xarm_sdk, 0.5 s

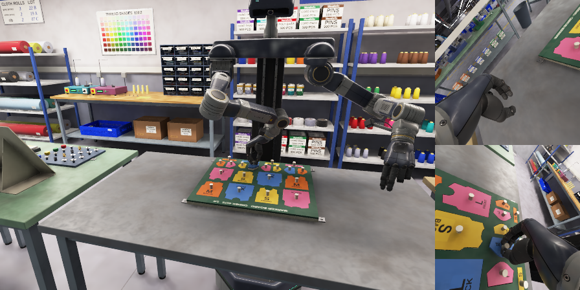R 177 -32 45, 5 4 -100, -40 -92 -5, 4, tips 15 36 124, 24 55 125, 6 55 125, -10 42 58, -22 41 53. L 434 420 116, 0 -1 -100, -94 34 0, 22, tips 15 -28 125, 24 -65 125, 6 -66 126, -10 -40 66, -22 -39 59. Base. Camera 1292 90 513, -91 -24 -33, -25 97 -1
right.set_servo_cartesian([176.8, -32.1, 45.1, -177.0, -1.6, -23.5])
right.set_gripper_position(34)
right.move_thumb(15.2, 36.3, 124.1)
right.move_index(23.9, 55.3, 125.4)
right.move_middle(6.0, 54.9, 125.2)
right.move_ring(-9.8, 41.5, 58.3)
right.move_little(-21.9, 41.2, 52.8)
left.set_servo_cartesian([433.5, 420.0, 116.3, -180.0, -0.3, -109.9])
left.set_gripper_position(194)
left.move_thumb(15.1, -28.4, 124.8)
left.move_index(23.6, -65.0, 125.1)
left.move_middle(6.1, -65.6, 125.6)
left.move_ring(-9.8, -40.4, 66.1)
left.move_little(-21.6, -39.0, 59.3)
base.move(0.0, 0.0, 0.0)

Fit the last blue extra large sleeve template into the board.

right.set_servo_cartesian([174.1, -35.0, 36.9, -176.6, -1.8, -23.4])
right.set_gripper_position(4)
right.move_thumb(16.1, 43.0, 122.1)
right.move_index(23.0, 51.7, 124.3)
right.move_middle(6.0, 52.5, 124.1)
right.move_ring(-9.9, 41.7, 58.2)
right.move_little(-21.5, 40.8, 53.0)
left.set_servo_cartesian([433.5, 420.1, 116.3, -180.0, -0.3, -109.9])
left.set_gripper_position(193)
left.move_thumb(15.2, -28.4, 124.8)
left.move_middle(6.0, -65.6, 125.6)
left.move_ring(-9.9, -40.6, 66.0)
left.move_little(-21.4, -39.0, 59.4)
